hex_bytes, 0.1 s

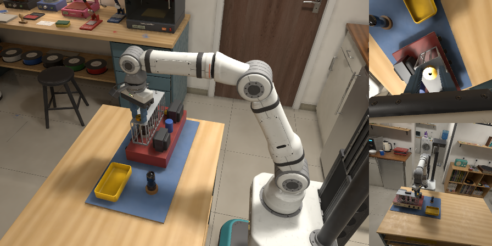R -148 645 791, 1 100 0, -80 0 60, 34. Base. Camera 1698, 1 65 76, 100 -2 0

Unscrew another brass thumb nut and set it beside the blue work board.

7FA80080180A803AACAFD800800800
